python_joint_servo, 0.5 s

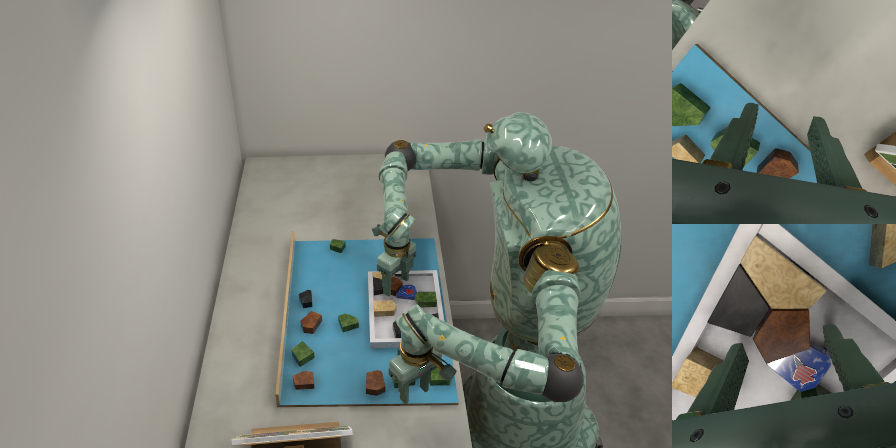R joints 102 8 -93 99 -123 105 99, 428 30 51, 0 -1 -100, -66 -75 0, 68. L joints 111 85 -94 114 133 -118 12, 409 438 105, 0 0 -100, 83 56 0, 46. Torso joints 257. Base. Camera 518 1443 1379, 4 -78 -62, -100 -2 -4
right.servo_j([1.773, 0.141, -1.628, 1.728, -2.155, 1.840, 1.729])
right.gripper.move(0.068)
left.servo_j([1.943, 1.489, -1.633, 1.987, 2.324, -2.053, 0.216])
left.gripper.move(0.046)
torso.move(0.257)
base.move(0.000, 0.000, 0.000)

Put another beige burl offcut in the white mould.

right.servo_j([1.807, 0.165, -1.605, 1.754, -2.132, 1.869, 1.732])
left.servo_j([1.943, 1.488, -1.633, 1.987, 2.325, -2.054, 0.218])
